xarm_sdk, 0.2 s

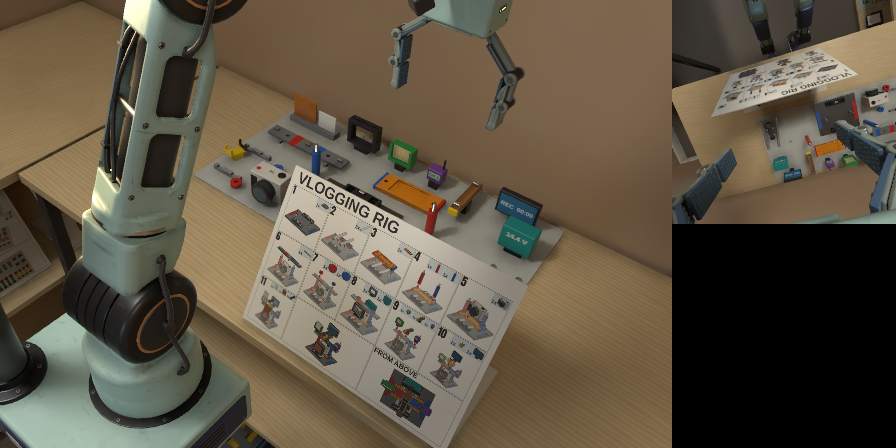R 487 -117 452, -1 1 -100, 1 100 1, 138. Base. Camera -199 -425 912, 60 41 -69, 61 -79 5
arm.set_servo_cartesian([486.7, -117.2, 452.3, 179.7, -0.6, 179.5])
arm.set_gripper_position(850)
base.move(0.0, 0.0, 0.0)

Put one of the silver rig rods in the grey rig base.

arm.set_servo_cartesian([524.2, -147.4, 424.3, 180.1, 0.0, 179.1])
base.move(-0.1, 0.1, 0.0)
